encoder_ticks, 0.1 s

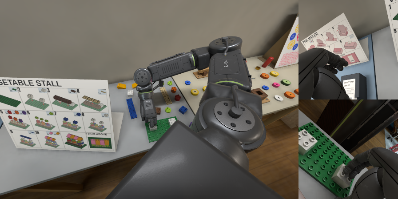R joints 86 75 -107 126 115 -80 -104, 280 -251 38, 0 1 -100, -84 54 0, 41, tips 12 12 105, 20 66 105, 5 66 105, -8 34 55, -18 33 49. L joints 151 70 -129 111 92 -73 38, 487 330 317, 0 0 -100, -100 0 0, 81, tips 13 10 103, 18 -89 104, 3 -90 105, -11 -90 102, -24 -88 86. Torso joints 606. Base. Head -46 52. Camera 104 -54 520, 43 -45 -78, -72 -69 0
3028,2903,834,3480,3353,1142,870,41,12,12,105,20,66,105,5,66,105,-8,34,55,-18,33,49,3771,2839,583,3307,3100,1223,2479,81,13,10,103,18,-89,104,3,-90,105,-11,-90,102,-24,-88,86,606,0,0,2048,1521,2636

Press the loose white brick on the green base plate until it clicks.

3010,2896,825,3469,3335,1161,860,42,12,12,105,20,66,105,5,66,105,-8,34,55,-18,33,50,3770,2836,583,3304,3102,1224,2479,81,13,10,103,18,-89,104,3,-90,105,-11,-90,102,-24,-88,86,606,0,0,2048,1522,2636
